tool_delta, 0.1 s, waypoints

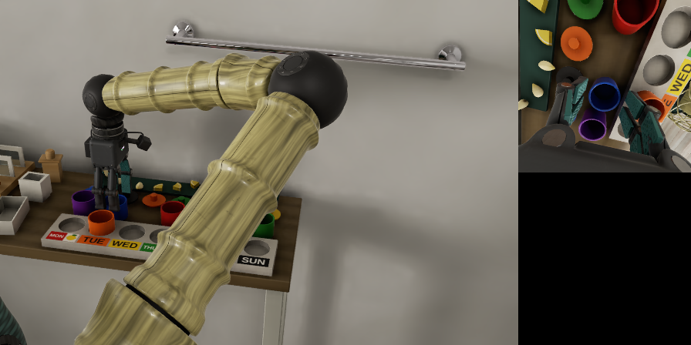R -287 656 1046, 0 100 1, -14 1 -99, 65. Camera 714, 2 49 87, 100 -5 0

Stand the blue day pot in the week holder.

R500500517499500500500
